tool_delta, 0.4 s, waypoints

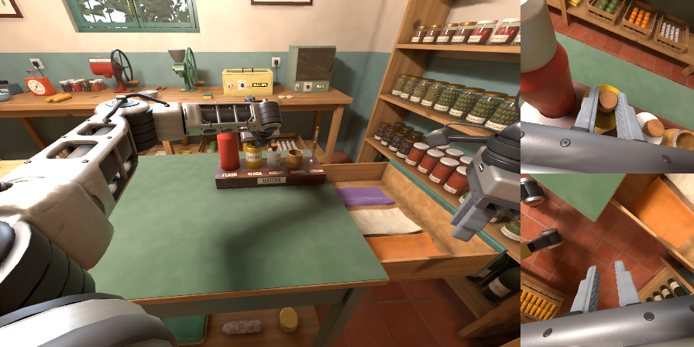R 335 254 214, 2 100 -1, 59 0 80, 22. L -24 286 620, -21 64 74, 96 -1 28, 23. Base. Head 35 34. Camera 1235, 0 57 82, 100 0 0

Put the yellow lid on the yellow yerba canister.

R500500500 L499500500500500500520
